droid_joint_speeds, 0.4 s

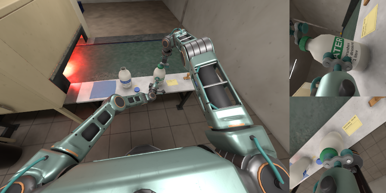R joints 107 -3 -21 40 -45 -60 -117, 720 -243 211, 0 0 -100, -43 -90 0, 0. L joints 69 -19 37 41 -28 46 25, 685 -196 92, 88 -47 0, -1 -1 -100, 0. Torso joints 687. Camera 119 -8 716, 55 -7 -83, -13 -99 0

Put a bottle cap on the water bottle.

[0.17, -0.08, 0.12, 0.37, 0.37, 0.11, 0.77, 1.00, -0.01, -0.01, 0.00, -0.02, 0.01, -0.01, 0.01, 1.00, 0.000]
